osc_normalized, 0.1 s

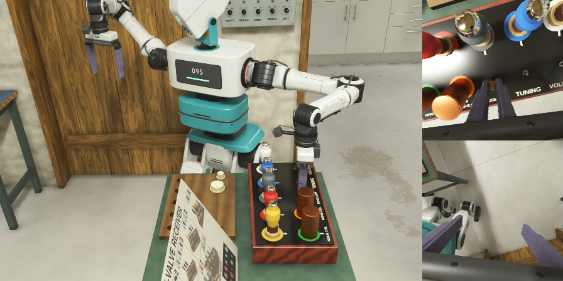R 254 -359 1145, 0 0 -100, 0 -100 0, 128. L 356 498 915, 0 0 -100, -93 -35 0, 15. Base. Camera 1426 815 1724, -74 -45 -50, -49 87 -5

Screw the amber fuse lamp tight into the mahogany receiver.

[0.000, 0.000, 0.000, 0.000, 0.000, 0.000, -1.00, -0.001, -0.001, -0.014, 0.000, 0.000, 0.000, 0.83, 0.000, 0.000, 0.000]
